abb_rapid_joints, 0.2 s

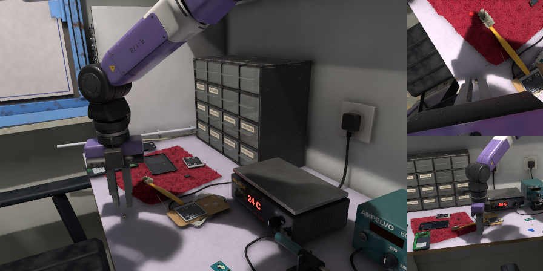R joints -14 101 -120 116 -95 57 -125, 525 381 32, 1 3 -100, 97 -26 0, 16. Torso joints 351. Camera 442 -221 367, 40 86 -31, 90 -44 -3
MoveAbsJ [-14.0,100.9,-120.3,116.4,-95.5,57.2,-125.4], vmax, fine, tool0;
g_MoveTo 15.8;
Set_torso [351.2];

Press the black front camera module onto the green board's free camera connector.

MoveAbsJ [-13.6,100.5,-120.9,117.3,-98.3,56.1,-125.0], vmax, fine, tool0;
